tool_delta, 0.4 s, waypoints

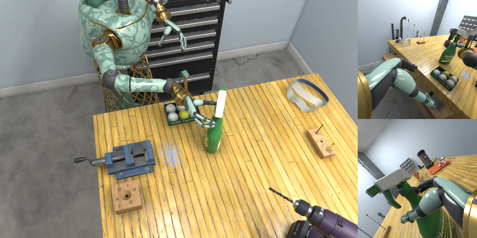R 127 752 547, 98 7 -17, -17 0 -99, 74, tips 13 -4 105, 17 82 106, 3 83 105. L -27 768 909, -17 61 -77, -98 -11 13, 81, tips 13 10 103, 18 -89 104, 3 -89 105. Camera 936, 1 82 57, 100 -1 0

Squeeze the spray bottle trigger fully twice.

R501499499500500500501t500499500i500501500m500501500 L500500500500500500500
